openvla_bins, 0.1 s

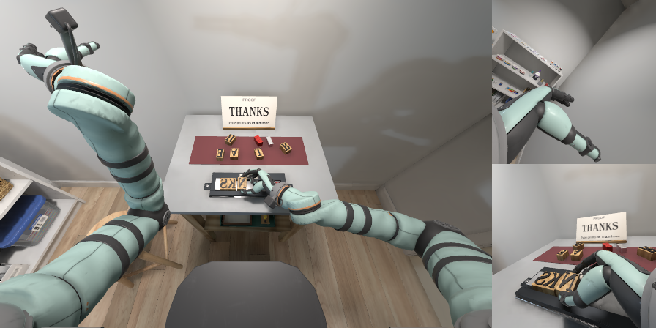R -8 63 523, -82 28 51, 1 -87 49, 21, tips 13 17 104, 13 63 106, 6 38 53. L -334 -211 301, -21 -79 57, 98 -18 12, 81, tips 13 10 103, 18 -89 104, 3 -89 105. Base. Head 0 45. Camera 500, 0 -56 -83

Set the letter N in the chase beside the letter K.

127 128 129 123 133 125 21 128 128 128 128 128 128 128 128 128 128 128 128 128 128 128 255 128 128 128 128 128 128 128 128 128 128 128 128 128 128
